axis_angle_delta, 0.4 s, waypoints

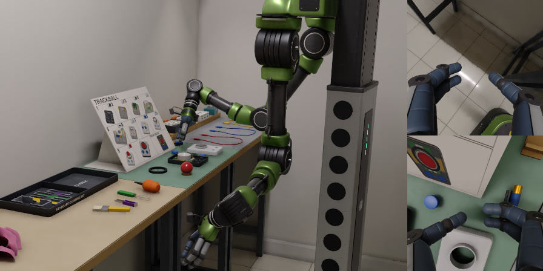R 629 -100 840, 23 15 -96, 50 -86 -2, 23, tips 0 -21 129, 12 19 130, -12 20 130. L 211 552 659, 44 37 -82, 64 -77 0, 44, tips 0 31 145, 12 -30 147, -12 -30 146. Base. Camera -529 1839 1379, 46 -86 -22, -88 -48 2

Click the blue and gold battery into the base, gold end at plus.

right position: 4.8 -5.7 -0.1; rotation: -0.31 0.65 -0.69 21.2; gripper: 2.4; thumb: 0.0 -0.1 0.0; index: 0.0 0.0 0.0; middle: 0.0 0.0 0.0
left position: 0.0 0.0 0.0; gripper: 4.4; thumb: 0.0 0.0 0.0; index: 0.0 0.0 0.0; middle: 0.0 0.0 0.0
base: 0.0 0.0 0.0
